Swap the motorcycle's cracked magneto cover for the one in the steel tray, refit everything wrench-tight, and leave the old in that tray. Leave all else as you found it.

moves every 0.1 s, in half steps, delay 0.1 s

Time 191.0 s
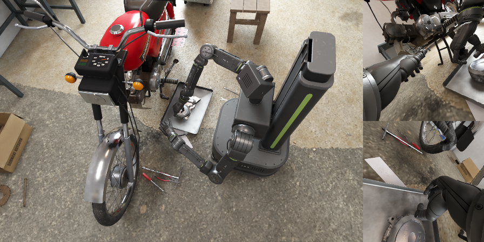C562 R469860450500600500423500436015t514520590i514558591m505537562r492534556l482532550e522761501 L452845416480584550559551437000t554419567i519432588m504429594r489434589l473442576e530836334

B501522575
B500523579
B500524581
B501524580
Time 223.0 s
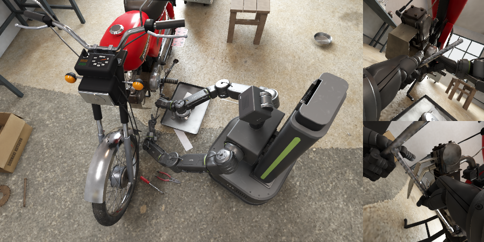C562 R435830454450578538420442513000t511548593i517525596m505539551r491536547l482535543e546798460 L439834433570504571564541435000t546416566i519461547m504462544r490464539l476463541e470807345

R503496505
hold
L502498501
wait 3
R503494503 L506496502498502485500i500497499
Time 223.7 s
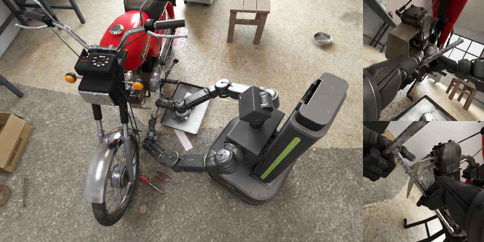C562 R435830455450578539420442513000t511548593i517525596m505539551r491536547l482535543e546798460 L439834433570504572564541435000t546416566i519461547m504462544r490464539l476463541e470807346

L509494502494502468500
R502494504 L509490502491500455500
L509490502491500452500
R502494504 L507490504491502450500l500499499
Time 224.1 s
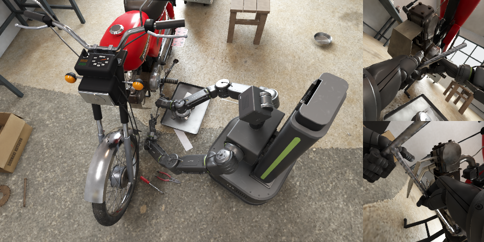C562 R435830455450578539420442513000t511548593i517525596m505539551r491536547l482535543e546798460 L440833433569495572570528434000t546416566i519462546m504463544r490464539l476463541e470807343

L506490505491502447500
L503490505489502443500
L502488504490502441500
L502490504492502448500
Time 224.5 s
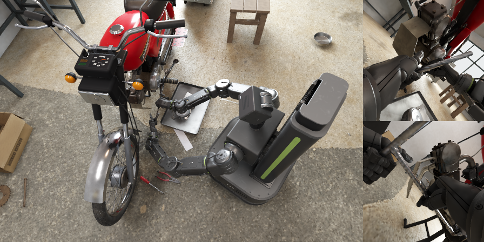C562 R435830455450578539420442513000t511548593i518524596m505539551r491536547l482535543e546798460 L439832434567485572574511433000t546416566i517467548m504463543r489464539l476463541e469806339

hold
L503496505498500463500
hold
hold
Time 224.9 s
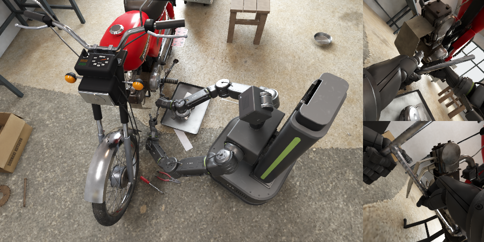C562 R435830455450578539420442513000t511548593i518524596m505539551r491536547l482535543e546798460 L439831434567484573574507433000t546416566i516469549m504464543r489464539l476463541e468805337

L505496504
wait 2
L503494503495500448500
L502492504493500432500
L499490502490500420500
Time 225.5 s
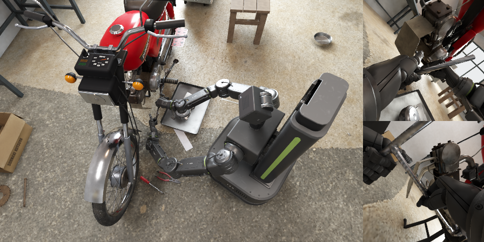C562 R435830455450578539420442513000t511548593i518524596m505539551r491536547l482535543e546798461 L439831434566482573575504433000t546416566i516469550m503464543r489464539l476463541e468805337

L496490502492500416500
Rt509524480i502489491 L497492500492500424500
hold
Rt506519488i505482479
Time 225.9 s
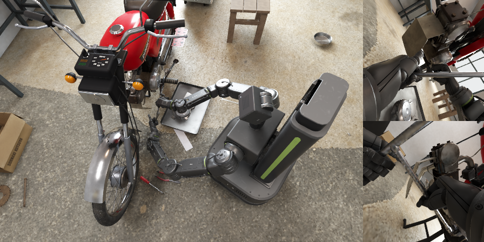C562 R435830455450577539420442513000t511547594i518523595m505539550r491536547l482535543e546798461 L438830433562472574574487434000t546416566i515473554m503464544r490464540l476463541e468805335

Ll499499499
hold
Rt507522485i503487487
Rt507523483i503489489 Ll500499499
hold
R496500505 L500498503502500462500
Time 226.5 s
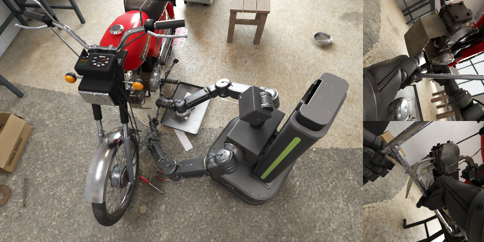C562 R435830455450578538420442513000t511546595i518521593m505539550r491536547l482535543e546798461 L438830433560470574573482434000t546416566i514473554m503463544r490464541l475463540e467804333

R492498506 L498506506500500455500l500499499
R489496506 L498508506498500453500
L499506504
Rt508524482i503488489 Ll500499499
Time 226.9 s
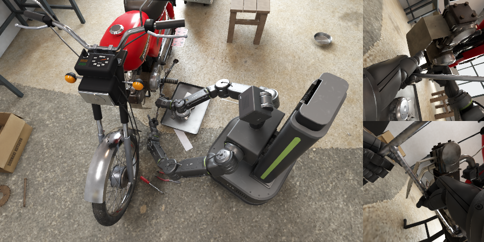C562 R434830455450578538420442513000t511546595i519521592m505538550r491536547l482535543e546798460 L437830434559468574572479434000t546416566i513474554m503464544r490464541l476464540e468804335

R495492506
Rt508524481i502489490
Ll499499499
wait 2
R489488506 L506502502499498456500l500499499
R482486508e484480494 L507504501500498452500
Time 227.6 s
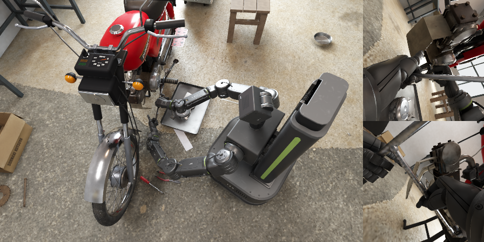C562 R434830455449577539420441513000t511546595i518521593m505538549r491536547l482535543e546798460 L437831434559468574572478434000t546416566i513474554m503464544r490464541l475464539e468804335

R482484508t506522485i504486483 L507502501498498448500
L510504501498498445500l500499499
Ri503489488 L511504502498498448500
R489486506i502493492
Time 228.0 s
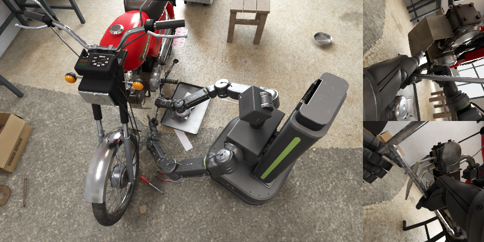C562 R433830455449577539421441513000t512544596i520516588m505538548r491536547l482535543e545797459 L437830434557466575571474434000t546416566i512475554m503464544r490464541l476464539e467804335

Ri501493493 Ll500499499
Rt507525483i502492491
Rt507526482
Ll499499499
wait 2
L509502502499496441500l500499499
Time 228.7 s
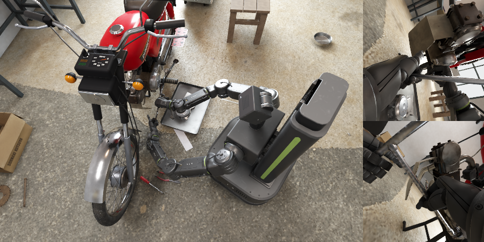C562 R433830455448576539421440513000t512543597i520516589m505538548r491536547l482535543e545797460 L437830434558467575570473434000t546416566i512475554m503464544r490464541l475464538e467804335

L509502502497496434500
L509502502497496434500
Ll500499499
L509504502
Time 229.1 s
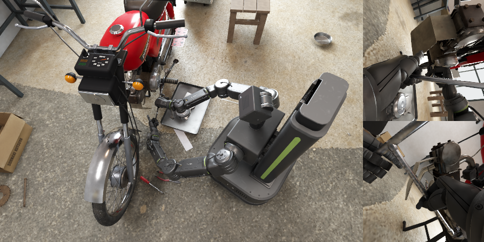C562 R433830455448576538421440513000t512543597i520516589m505538548r491536547l482535543e545797460 L437830434555464575568468434000t546416565i511477556m502465544r490464541l475464538e467803334

hold
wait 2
L509502502498494432500
R489486506 L509500502496494422500
L509500502496494422500
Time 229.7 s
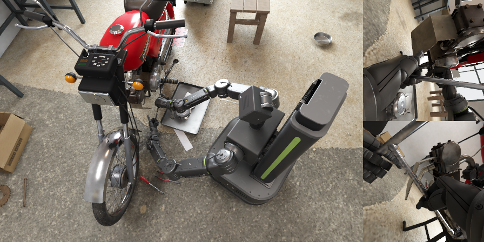C562 R433830455448576538421440513000t512543597i520516589m505538548r491536547l482535543e545797460 L436830434555464575568466435000t546416566i510477556m501465544r489464541l476464538e467803334

hold
hold
hold
hold
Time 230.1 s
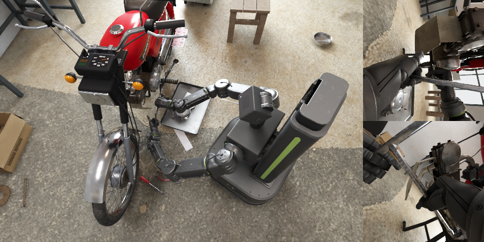C562 R433830455448577538421440513000t512543597i520516589m505538548r491536547l482535543e545797460 L436830434551460577565459436000t546416565i509478556m501466544r489464541l476464538e466802332

L509500502498494429500e498496485
L509500502496494417500e492484485
R492488506 L509500502497494418500e492484485
R492490506 L506500502498494429500
Ri503489489
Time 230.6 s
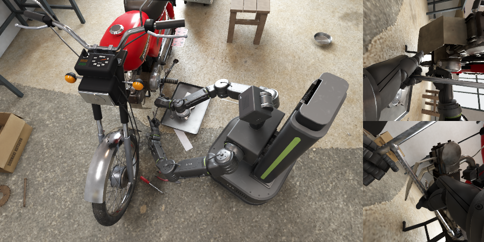C562 R432829455449577538421440513000t512543597i520517589m505538549r491536547l482535543e544796459 L436829434546456577560451437000t546416566i510477555m501465544r489464541l476464538e465800331

Rt507523484i504486485
Ri504485484 Ll500499499
Ri504484483 L499500502
hold
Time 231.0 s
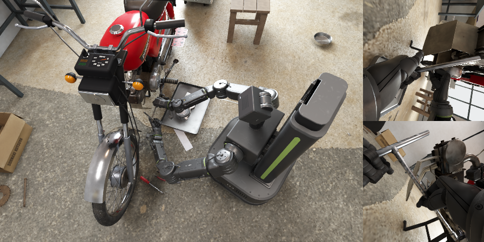C562 R430831456451578539420442513000t511545596i518522593m505539551r491536547l482535543e542796458 L437829434532448579549437439000t546416565i518466548m504463544r490464540l476464537e465799329

hold
R520488496 L523498499503502487500
R529494494 L541494496502502480500
R529494494 L541492496501502472500
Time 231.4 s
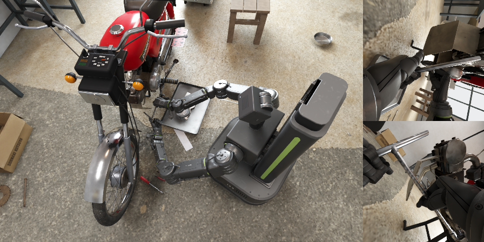C562 R431831456451578539419442514000t511545596i518522593m505539551r491536547l482535543e543796458 L437829434530448580547435440000t546416566i518466548m504463544r490464540l476464537e465799328

R520494496 L523492499500502473500
L506494500500502479500e495488503
hold
hold
